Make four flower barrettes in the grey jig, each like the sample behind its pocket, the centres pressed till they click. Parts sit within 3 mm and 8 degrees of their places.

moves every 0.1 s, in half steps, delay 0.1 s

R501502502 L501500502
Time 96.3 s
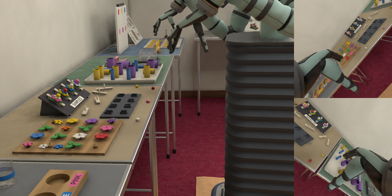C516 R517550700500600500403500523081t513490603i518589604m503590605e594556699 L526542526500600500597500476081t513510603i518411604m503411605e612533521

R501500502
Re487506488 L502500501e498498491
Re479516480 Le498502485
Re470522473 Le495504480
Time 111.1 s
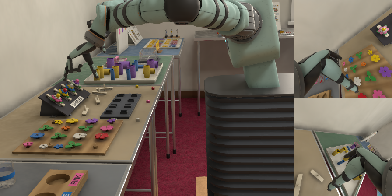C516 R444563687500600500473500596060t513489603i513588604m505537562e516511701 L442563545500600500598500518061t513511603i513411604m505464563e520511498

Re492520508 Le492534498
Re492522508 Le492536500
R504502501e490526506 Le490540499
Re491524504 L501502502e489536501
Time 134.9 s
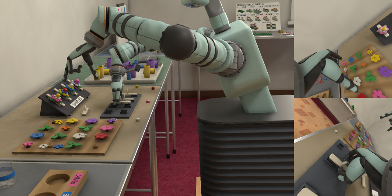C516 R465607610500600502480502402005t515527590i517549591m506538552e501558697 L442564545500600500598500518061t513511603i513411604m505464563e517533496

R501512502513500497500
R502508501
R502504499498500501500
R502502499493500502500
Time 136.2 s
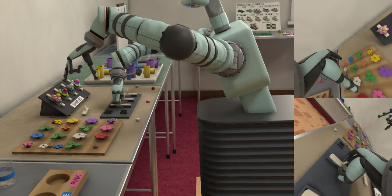C516 R465610610499600496479496402005t515526589i517549591m506538552e502562700 L442564545500600500598500518061t513511603i513411604m505464563e517533496

Rt500499500i501500500
Rt500499500i501501500
R504502501t499498499i500501499
Rt500497500i500502499
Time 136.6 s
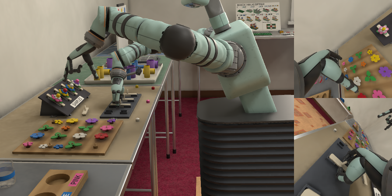C516 R465609610499600496479496402007t515525590i517551592m506538552e502562700 L442564545500600500598500518061t513511603i513411604m505464563e517533496

Rt499495501i499506500m500499501
R502500501i498506500m500499505
R502496501t499499500m500498506
R502490501t500501500m500499506
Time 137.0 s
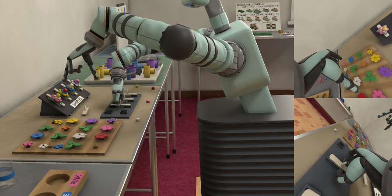C516 R465609610499600496479496402014t515520591i516556591m506537554e502562700 L442564545500600500598500518061t513511603i513411604m505464563e517533496

R501478502i499500500m500500505e498480499
R501470502t500499500i499501500
R496468499500508500500t500499500m500500502
R488472497500518500500
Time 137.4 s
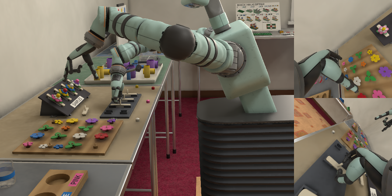C516 R465605610499600496479496402014t514521590i514557591m506537561e502558700 L442564545500600500598500518061t513511603i513411604m505464563e517533496

R479478494500530500500
R471486492500540500500
R465494492501548498500
R459500491501554498500
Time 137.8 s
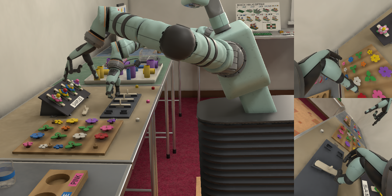C516 R460600609498600497458496409015t514520590i514558591m506536562e501552698 L442564545500600500598500518061t513511603i513411604m505464563e517533496

R457500490502556501500
R459500491502556501500
R459500491500556500500
R457500490500556500500
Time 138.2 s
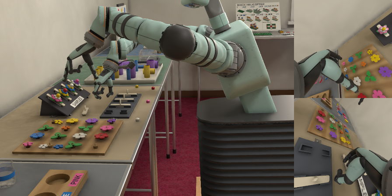C516 R450599606499600498424498435015t514520590i514558591m506536562e499546689 L442564545500600500598500518061t513511603i513411604m505464563e517533496

R457504490502554501500
R459508491502554501500
R463510492502552501500
R467514493502546501500
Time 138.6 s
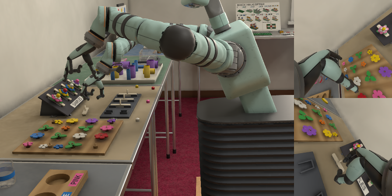C516 R440600604500600499404500472015t514520590i514558591m506536562e498544677 L442564545500600500598500518061t513511603i513411604m505464563e517533496

R476514495502534501500
R486516498502522501500e501506459
R494510500501512502500
hold
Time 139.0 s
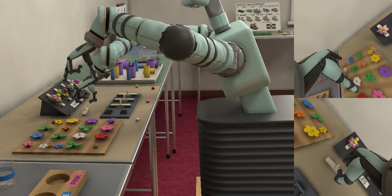C516 R434603603501600500400501498015t514520590i514558591m506536562e498545665 L442564545500600500598500518061t513511603i513411604m505464563e517533496

hold
hold
R501520502498500499500
R499536502
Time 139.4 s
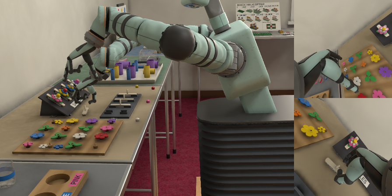C516 R433603603500600500400500500015t514520590i514558591m506536562e498545665 L442564545500600500598500518061t513511603i513411604m505464563e517533496

R501538502
R504532501500498500500t500503500i500498500
R501518502t500505500i500495500
R499506502500500500500
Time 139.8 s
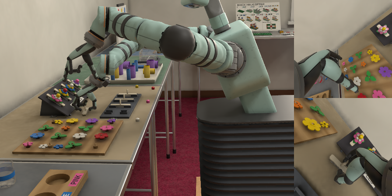C516 R433611602500600500400500500014t514521590i514558591m506536562e497550664 L442564545500600500598500518061t513511603i513411604m505464563e517533496

R501502502i500495500
Rt500502500i500495500
Ri500495500
Rt500498500i500499500
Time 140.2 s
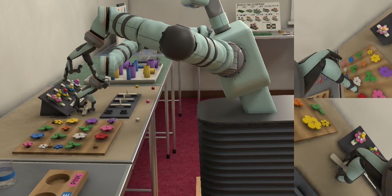C516 R433612603500600500400500500007t514525591i515552592m506536562e497550664 L442564545500600500598500518061t513511603i513411604m505464563e517533496

Rt501502498i501497498
Rt501508496i501493496m500500498
Rt501511495i502491495m500500497
R502498501
